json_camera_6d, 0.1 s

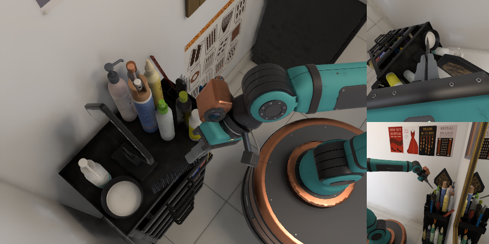R 21 76 729, -58 57 58, -67 7 -74, 3. Camera 1765, -2 -37 -93
{"arm": {"position": [0.021, 0.076, 0.729], "rotation": [0.461, 0.819, -0.342, -0.670, 0.068, -0.739], "gripper": 0.003}}

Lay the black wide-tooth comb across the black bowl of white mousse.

{"arm": {"position": [-0.005, 0.113, 0.755], "rotation": [0.374, 0.863, -0.340, -0.571, -0.075, -0.818], "gripper": 0.001}}
